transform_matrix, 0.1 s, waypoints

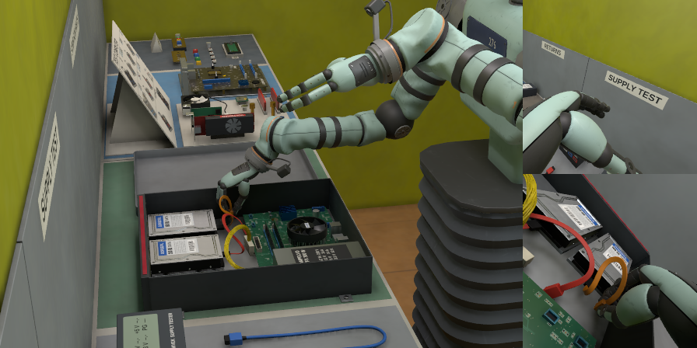R 532 -243 33, 8 0 -100, 100 1 8, 0, tips 13 36 103, 18 49 106, 4 41 102. L 484 295 488, 76 -47 -46, -54 -84 -4, 81, tips 13 10 103, 18 -89 104, 3 -89 105. Base. Camera 705 1477 898, -13 -90 -41, -99 15 -2
right matrix: -0.008 0.996 0.085 0.532 1.000 0.008 -0.002 -0.243 -0.002 0.085 -0.996 0.033; gripper: 0.000; thumb: 0.013 0.036 0.103; index: 0.018 0.049 0.106; middle: 0.004 0.041 0.102
left matrix: 0.366 -0.539 0.759 0.484 -0.274 -0.842 -0.465 0.295 0.889 -0.037 -0.456 0.488; gripper: 0.081; thumb: 0.013 0.010 0.103; index: 0.018 -0.089 0.104; middle: 0.003 -0.089 0.105
base: 0.000 0.000 0.000

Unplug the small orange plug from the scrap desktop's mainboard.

right matrix: -0.009 0.996 0.091 0.531 1.000 0.009 0.000 -0.243 -0.001 0.091 -0.996 0.025; thumb: 0.017 0.065 0.086; index: 0.016 0.026 0.095; middle: 0.004 0.036 0.099
left matrix: 0.366 -0.539 0.758 0.482 -0.274 -0.841 -0.466 0.296 0.889 -0.037 -0.456 0.488
base: 0.001 0.000 0.001
